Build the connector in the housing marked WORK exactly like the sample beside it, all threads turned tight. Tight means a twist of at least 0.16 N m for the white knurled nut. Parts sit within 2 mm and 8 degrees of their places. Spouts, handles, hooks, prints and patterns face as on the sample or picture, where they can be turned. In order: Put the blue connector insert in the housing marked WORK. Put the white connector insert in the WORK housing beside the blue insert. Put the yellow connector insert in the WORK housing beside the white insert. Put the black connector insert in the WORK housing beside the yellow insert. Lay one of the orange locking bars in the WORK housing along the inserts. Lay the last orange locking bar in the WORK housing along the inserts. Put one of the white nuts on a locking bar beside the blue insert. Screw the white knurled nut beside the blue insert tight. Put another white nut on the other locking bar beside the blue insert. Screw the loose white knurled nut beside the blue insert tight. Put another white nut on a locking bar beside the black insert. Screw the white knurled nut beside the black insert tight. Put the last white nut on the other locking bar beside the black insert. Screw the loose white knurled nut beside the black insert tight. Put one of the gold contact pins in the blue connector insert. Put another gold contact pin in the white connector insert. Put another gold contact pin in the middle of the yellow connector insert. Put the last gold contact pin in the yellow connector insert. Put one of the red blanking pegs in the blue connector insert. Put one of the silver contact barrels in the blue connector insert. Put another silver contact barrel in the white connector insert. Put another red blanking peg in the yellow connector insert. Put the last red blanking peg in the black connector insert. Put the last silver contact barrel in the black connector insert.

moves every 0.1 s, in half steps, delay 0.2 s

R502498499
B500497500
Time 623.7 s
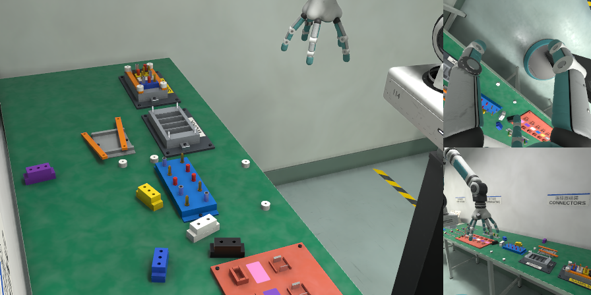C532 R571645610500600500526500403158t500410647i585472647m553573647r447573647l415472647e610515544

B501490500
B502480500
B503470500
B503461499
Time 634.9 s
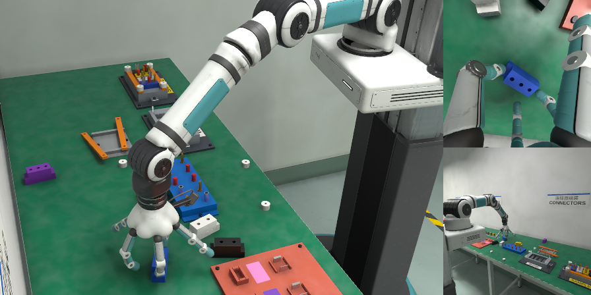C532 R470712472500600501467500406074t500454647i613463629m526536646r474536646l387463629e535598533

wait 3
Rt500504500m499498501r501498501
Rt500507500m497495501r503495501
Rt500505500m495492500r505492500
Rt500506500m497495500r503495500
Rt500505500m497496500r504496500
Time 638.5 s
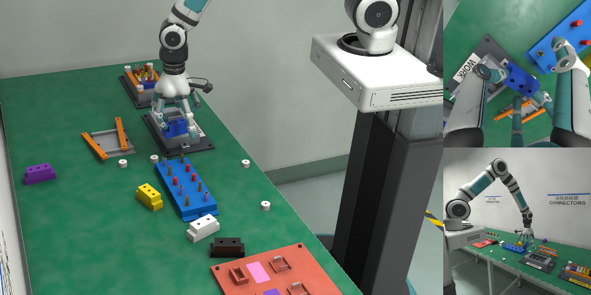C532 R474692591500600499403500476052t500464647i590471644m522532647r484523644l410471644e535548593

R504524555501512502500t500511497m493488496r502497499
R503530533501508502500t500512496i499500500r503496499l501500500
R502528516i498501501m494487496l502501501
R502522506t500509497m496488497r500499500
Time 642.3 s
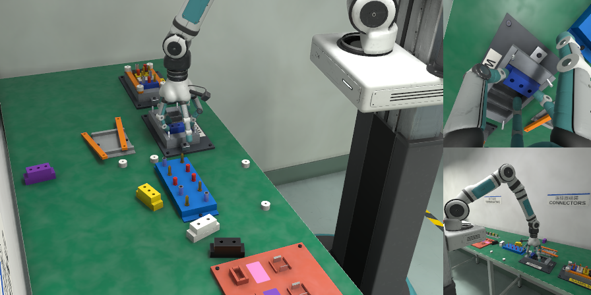C532 R474707610500600500400500493054t500464647i596469642m522531647r482525645l404469642e527557603

Ri496502502r501498499l504502502
Rt500507498i496501502m495490497l503501502
Rt500505498i498501501m497493498r500501500l501500501
Rt500502499i501499500m499497499r500501500l500499500
Rt500499500i502499499m501500500l499500499
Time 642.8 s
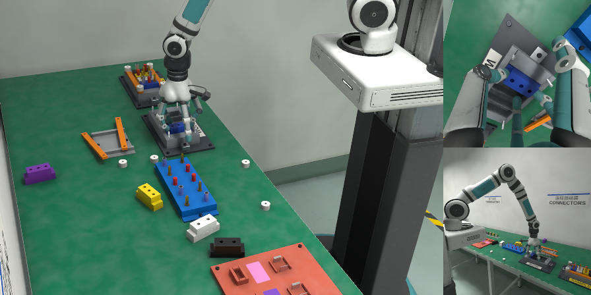C532 R474707610500600500400500493052t500464647i590471645m522532647r484522644l409471644e527557603

Rr499501501l499500499
Rt500499500m500501500
Rt500499500m500501500r498502501
Rt500497500m502502500r498503500
Rt500494500i507498496m504504500r494508501l493498496
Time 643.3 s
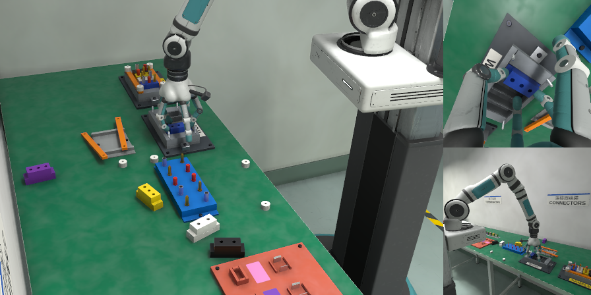C532 R474707610500600500400500493055t500463647i592470644m523533647r483524645l409470644e527557603

Ri513496492r493509501l488496493
Ri515495490m502502499r494508501l487496492
Ri512496491m500499499l487496491
Ri509497493r498503500l490497492
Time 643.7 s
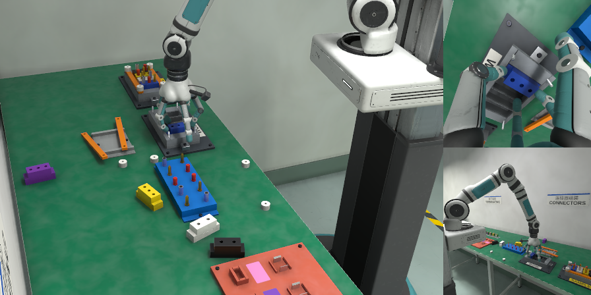C532 R474707610500600500400500493067t500457647i598468641m526536647r479530646l403469641e527557603

Ri506498495
R500492500l495498496
R500484500
R503470498500498500500
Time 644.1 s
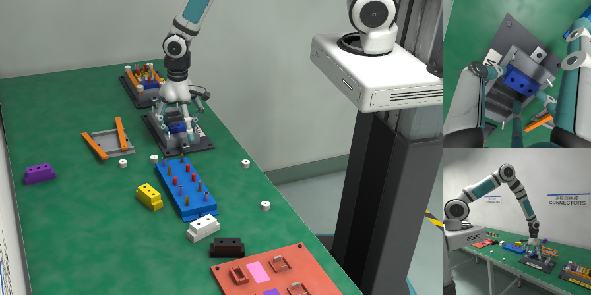C532 R474707610500600500400500493071t500456647i611464630m526536647r475535646l390464631e527557603

R506460491500492500500
R508464474500476500500
R512478456500460500500
R516490432500440500500
